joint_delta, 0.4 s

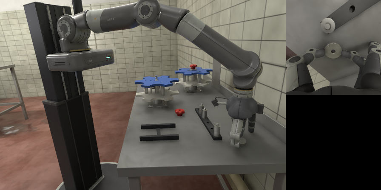R joints -7 81 -7 47 -9 62 -98, 785 53 13, 0 0 -100, 14 99 0, 46, tips 0 -36 159, 30 111 168, 0 33 161, -30 105 171. Torso joints 884. Base. Camera 775 -623 401, -48 82 -30, 87 48 -7

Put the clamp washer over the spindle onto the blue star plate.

R487458482547519498493485t500510496i500489507m500487494r500491505 T499
